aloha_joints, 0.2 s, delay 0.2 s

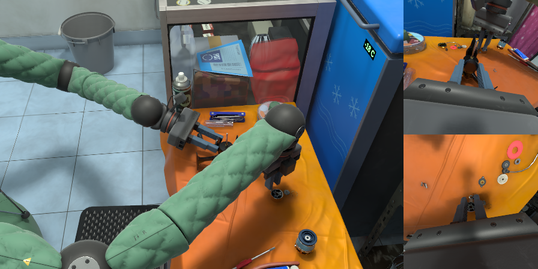R joints 74 17 -69 61 -112 96 -81, 995 -79 535, 0 -1 -100, 87 50 0, 16. L joints 37 32 -47 111 9 -44 -140, 862 41 568, 87 -43 -25, -45 -90 0, 30. Torso joints 297. Camera 752 -666 1336, 7 69 -72, 99 -10 0
[0.649, 0.557, -0.828, 1.932, 0.149, -0.761, -2.437, 0.28, 1.292, 0.298, -1.203, 1.056, -1.958, 1.670, -1.406, 0.15, 0.297]

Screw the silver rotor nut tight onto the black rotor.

[0.651, 0.559, -0.830, 1.932, 0.152, -0.762, -2.439, 0.19, 1.284, 0.297, -1.203, 1.050, -1.957, 1.658, -1.410, 0.15, 0.297]
